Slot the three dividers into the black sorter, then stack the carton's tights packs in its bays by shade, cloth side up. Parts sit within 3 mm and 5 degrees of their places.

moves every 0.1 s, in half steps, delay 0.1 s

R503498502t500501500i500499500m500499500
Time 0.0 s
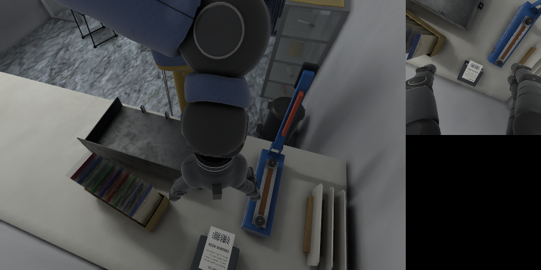C557 R500613283500600500600500506152t500408677i515590678m485590678e411501345

R503496502500502500500t500509500i500491500m500491500
R502494504500508500500t500512500i500488500m500488500
R500490503500516500500t500511500i500489500m500489500
R500488503500524500500t500509499i500490499m500490499
R502486501500528500500t500507500i500489500m500489500
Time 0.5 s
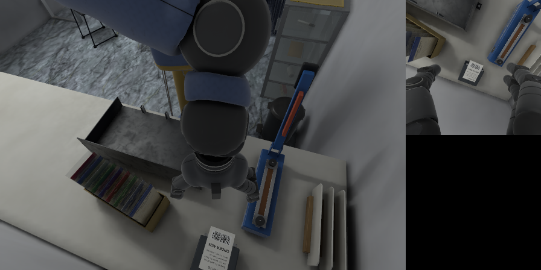C557 R500612283500600500600500498135t500420677i515578679m485578679e410502345

R503486502499528502500t500506500i500489500m500489500
R503486502499524502500t500506500i500489500m500489500
R502488504500518500500t500507500i500489500m500489500
R502492504500510500500t500507500i500489500m500489500
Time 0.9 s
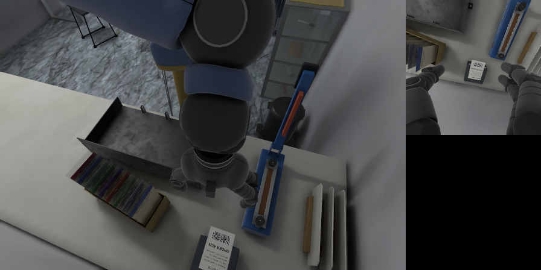C557 R500610283500600500598500479113t500429677i515564678m485564678e410502344

R502496504500504500500t500508500i500489500m500489500
R503498502t500508500i500489500m500489500
Rt500509500i500488500m500488500
Rt500509500i500488500m500488500
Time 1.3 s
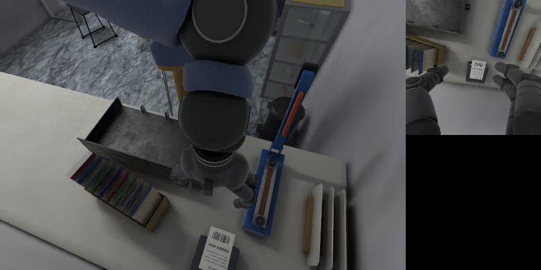C557 R500609283500600500597500476091t500438677i515552678m485552678e410503344

Rt500509500i500488500m500488500
Rt500509500i500488500m500488500
R504494505t500510500i500488500m500488500
Rt500511500i500487500m500487500
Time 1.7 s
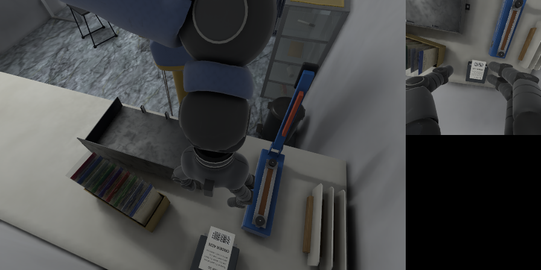C557 R500609283500600500597500476070t500447677i515540678m485540678e410503344

Rt500512500i500487500m500487500
Rt500512500i500487500m500487500
Rt500513500i500487500m500487500
Rt500513500i500494500m500494500
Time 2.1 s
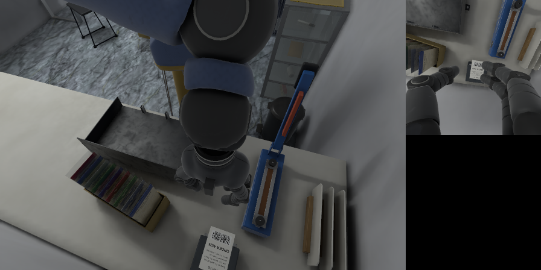C557 R500609283500600500597500476038t500462677i515523679m485523679e410502344

Rt500513499i500494499m500494499
R502492504t500513500e506494499
R502484504t500502499e506486499
R503470502t500506498i500493498m500493498e504476498
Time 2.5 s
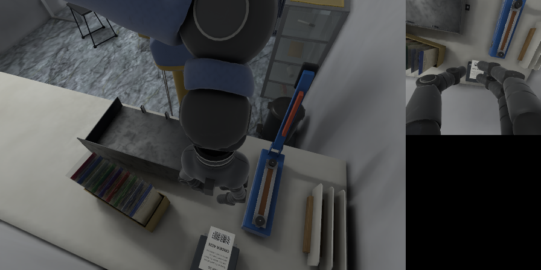C557 R500609283500600500597500476018t500476677i515517678m485517678e410502345

R502460501t500505500i500499500m500499500e504468495
R502450501t500507498i500497499m500497499e502460497
R502444504t500511497i500494498m500494498e503456500
R502446504t500499501i500502501m500502501e504458498
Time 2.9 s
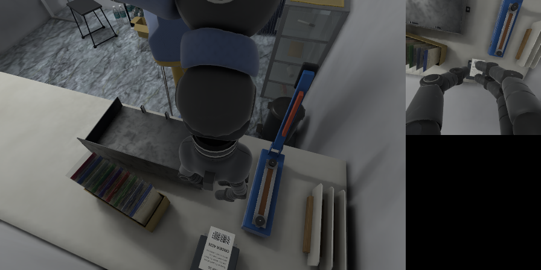C557 R500601283500600500597500476008t500482676i515513677m485513677e410494345

R503448502t500502500i500499500m500499500e504458498
R502454501t500496503i500505502m500505502e504462495
R502454501e502462497
R502458504t500498501e504464495
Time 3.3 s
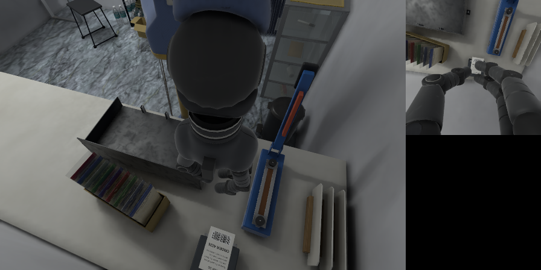C557 R500590283500600500597500476005t500485676i515512677m485512677e410484345

R502456504e504462495
R502454504i500501500m500501500e504460495
R503452502e502460497
R503454502e502462497
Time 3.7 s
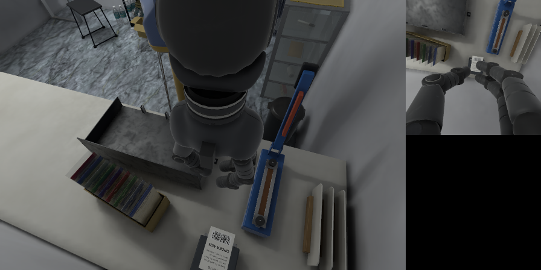C557 R500580283500600500597500476009t500483677i515515678m485515678e410473345

R503456502e504462495
R502454504e504460495
R502452504e502460497
R502452504e502462497
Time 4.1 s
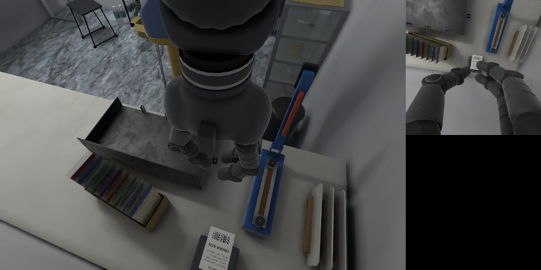C557 R500571283500600500597500476010t500483677i515515678m485515678e410463345

R502458504e504464495
R502468501e503468492
R502482501e503482492
hold
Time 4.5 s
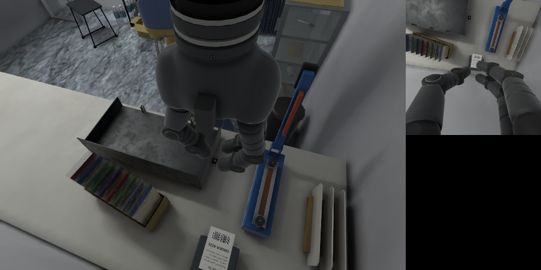C557 R500564283500600500597500476010t500483677i515515678m485515678e410457345

R502498504
hold
hold
hold
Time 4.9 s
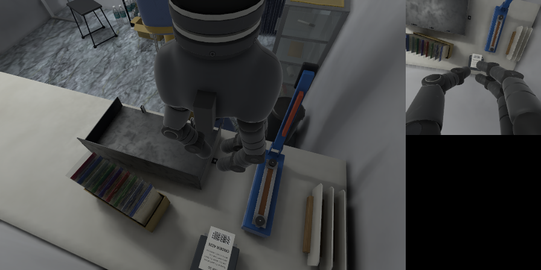C557 R500563283500600500597500476010t500483677i515515678m485515678e410456345

B499502500
B494510498
B486523495
B478535493
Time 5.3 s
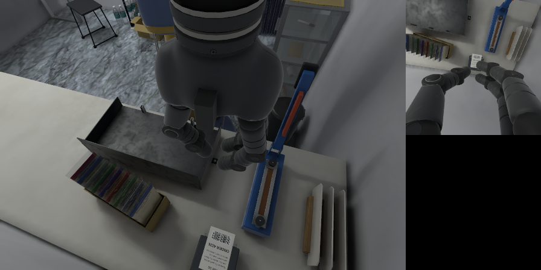C557 R500564284501600500597500476010t500483677i515515678m485515678e411456346

B472544491
B469549490
B469549490
B472545491
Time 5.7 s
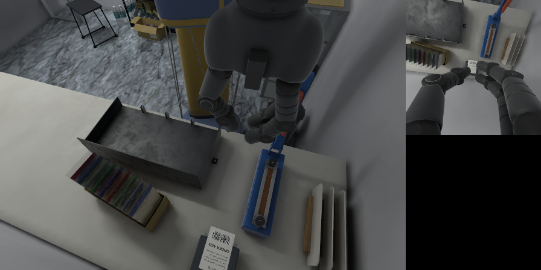C557 R513563296500600500596500474010t500483677i515515678m485515678e425456360

B477537493
B484525495
hold
hold
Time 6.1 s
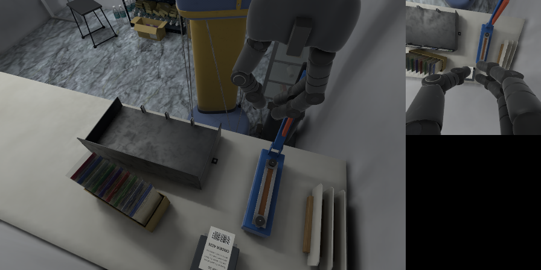C557 R524563306500600500596500472010t500483677i515515678m485515678e437456372

hold
hold
hold
hold
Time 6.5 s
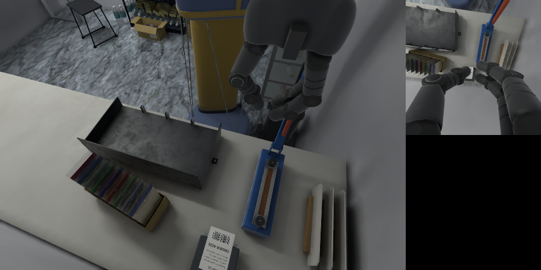C557 R522564305501600500596499471010t500483677i515515678m485515678e436456372

hold
hold
hold
R507508500
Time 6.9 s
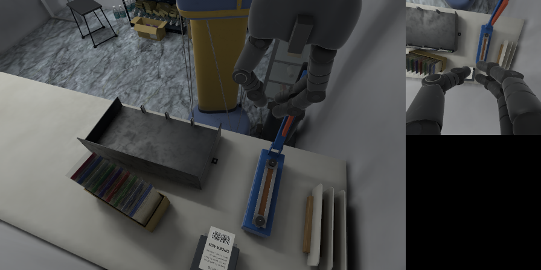C557 R524563306500600500596500472010t500483677i515515678m485515678e437456372

R517520497
R532540493498500499500
R545560488
R556580484500502497500e542556462
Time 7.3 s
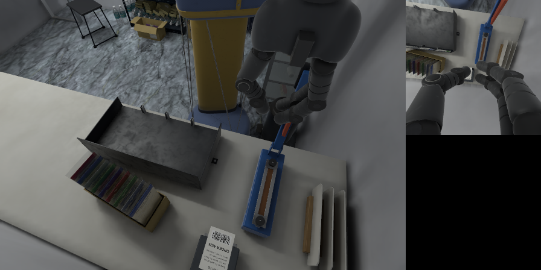C557 R526568305501600500596499472010t500483677i515515678m485515678e439459369

R561588480e548564461
R561592480498502496500e550568462
R563594481e550570465
R563592481496502495500e555572465
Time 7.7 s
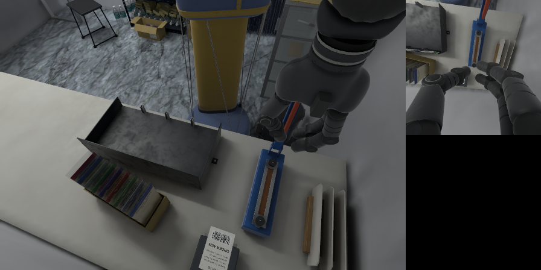C557 R538586300502600500596498471010t500483677i515515678m485515678e449471362

R566592481e555574468
R566594481e557578472
R564592479498502496500e560578474
R563592481498502496500e560580479
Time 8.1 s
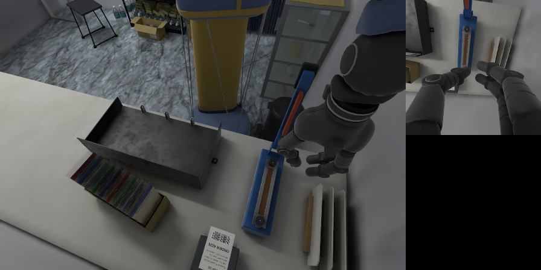C557 R553608295504600499595496470010t500483677i515515678m485515678e464489354

R562594478496502495500e560582482
R562594478e564584487
R562592478495502496500e569584490
R564592479e572588495
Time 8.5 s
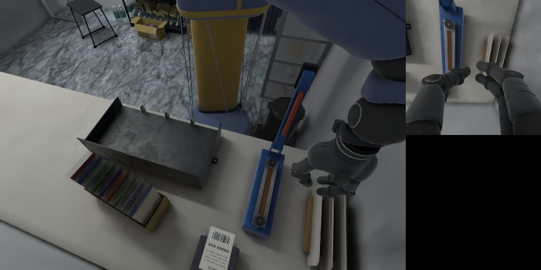C557 R565629289507600499595493469010t500483677i515515678m485515678e478505351

R563592481498502496500e572588500
R559584483498500496500
R549572483495500496500
R535550488
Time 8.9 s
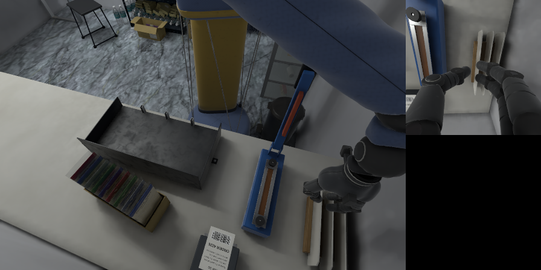C557 R578647285508600498594492468010t500483677i515515678m485515678e492521352

R519528494497502498500
R508510499
hold
hold
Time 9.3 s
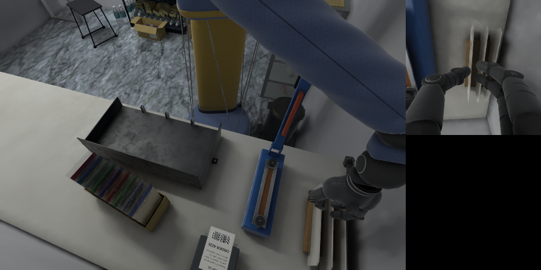C557 R581653283509600497594490467010t500483677i515515678m485515678e495525352

hold
hold
R500500503
R500506503502500501500
R501514506500500503500e516534504
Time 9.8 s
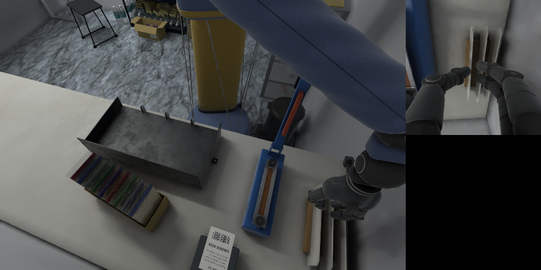C557 R581653283509599496594490467010t500483677i515515678m485515678e494525352

R503520507502502504500e522544504
R500526507501502506500
R499524504
R501526506500500503500
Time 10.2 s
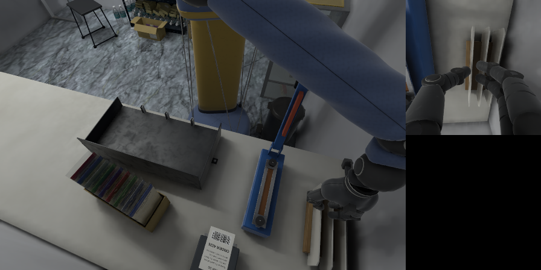C557 R581659284506600498594493466010t500483677i515515678m485515678e498532353

R500522503
R500520503
R499520502
R500518503
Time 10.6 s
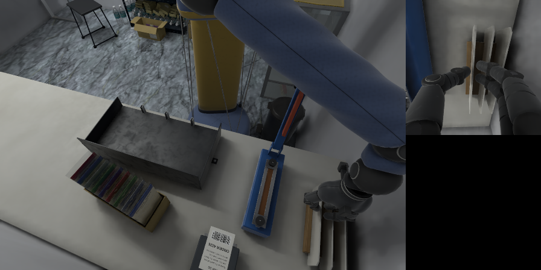C557 R581664284506600498594494466010t500483677i515515678m485515678e500536353

R500514503
R500506503e504530505
R499504504e503530502
hold
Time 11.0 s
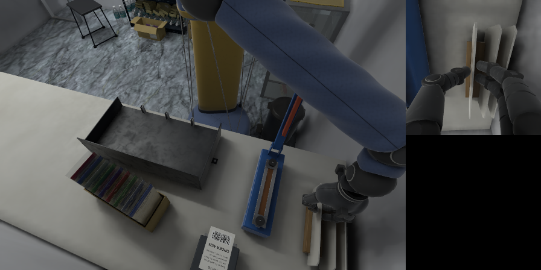C557 R582666284506600498594494466009t500483677i515515678m485515678e499539353

hold
hold
Rt500504500i500497500m500497500
Rt500505500i500496500m500496500
